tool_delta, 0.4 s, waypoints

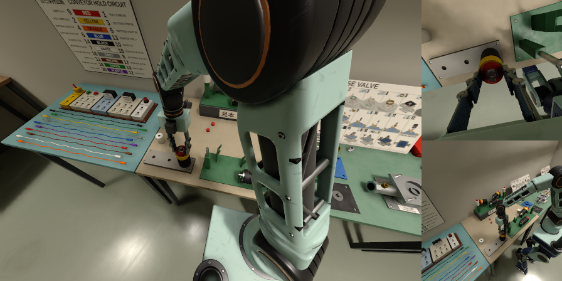R -126 503 331, -2 99 -14, 98 -1 -21, 47. Base. Camera 657, 0 80 59, 100 0 0

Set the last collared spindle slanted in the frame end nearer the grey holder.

R500500499500500500537 B500500500
